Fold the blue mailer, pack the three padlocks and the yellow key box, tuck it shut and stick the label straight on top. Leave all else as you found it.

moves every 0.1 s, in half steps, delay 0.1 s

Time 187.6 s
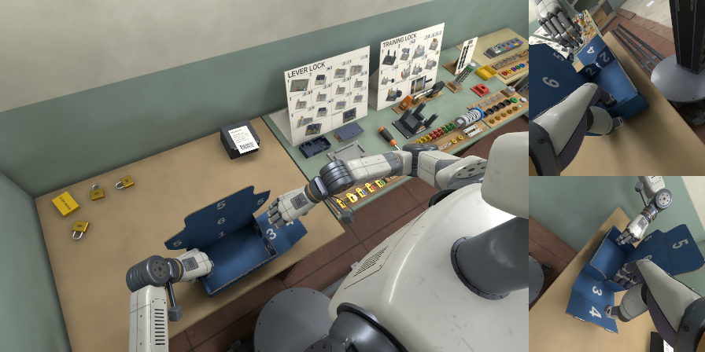C557 R544701339493599512412500452052t515513625i521580625m504580626r487580622l472583609e641665378 L482723301500600501414500448006t516461624i522439627m506440628r491462557l479462555e480663214

Rt499519500m500513501r498488499l499487501
Rt500519499m500512500r499487497l499488500
Rt502519498i500506500m500509499r500487496l500488499
Rt502517497r501488496l501488498
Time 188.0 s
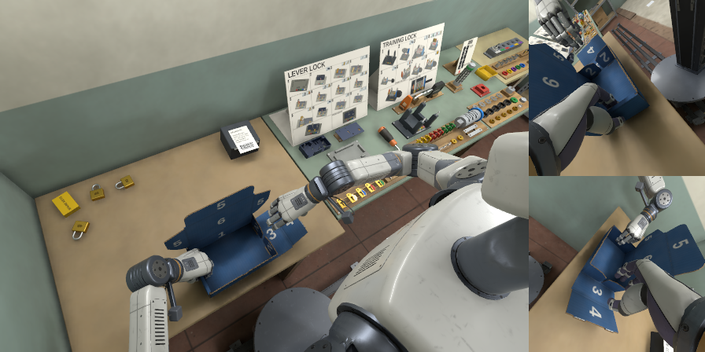C557 R544701339493599512412500452043t515535624i521592626m504595626r486565619l471567610e641665378 L482723301500600501414500448006t516461624i522439627m506440628r491462557l479462555e480663214

Ri500504500r501488495l503489498
Ri500504500r502489494l504490497
Rr502489494l504490496
Rr502490493l504490496
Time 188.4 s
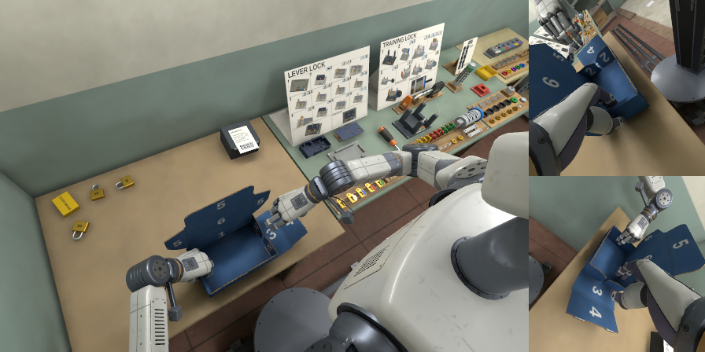C557 R544701339493599512412500452036t516547622i521598626m504598626r488550612l475553606e641665378 L482723301500600501414500448006t516461624i522439627m506440628r491462557l479462555e480663214

Rr501490493l503491495
Rr501491492l503491495
Rr501491492l503491494
Rr501492491l503492494
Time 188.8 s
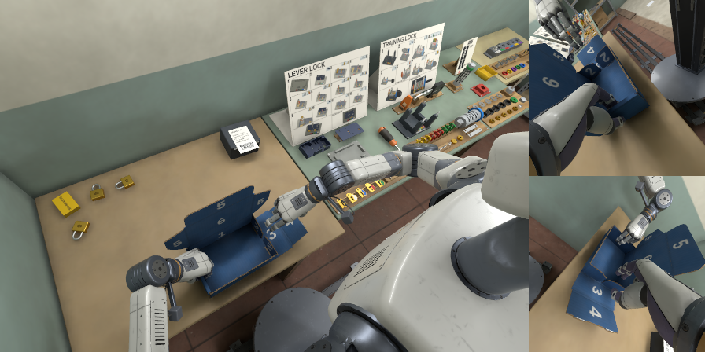C557 R544701339493599512412500452036t516547622i521598626m504598626r490539604l479542601e641665378 L482723301500600501414500448006t516461624i522439627m506440628r491462557l479462555e480663214

Rr501493491l504492493
Rr501493491l504493493
R503498497r501494491l504494492
Rr501495490l504495493
